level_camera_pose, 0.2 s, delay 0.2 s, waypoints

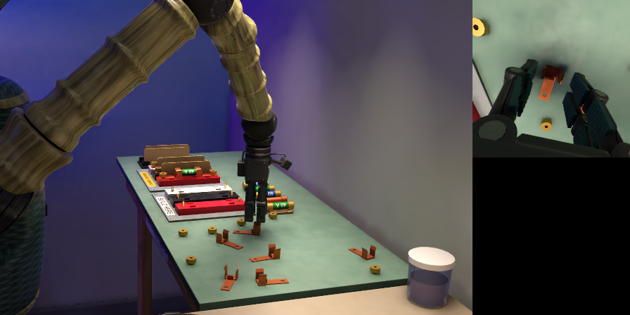R 69 561 1572, 1 100 1, -11 1 -99, 48. Base. Camera 621, 1 26 97, 100 -3 0
R517640643501600501489501401048 B500500500

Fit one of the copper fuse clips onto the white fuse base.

R517641643501600500489500401048 B500500499
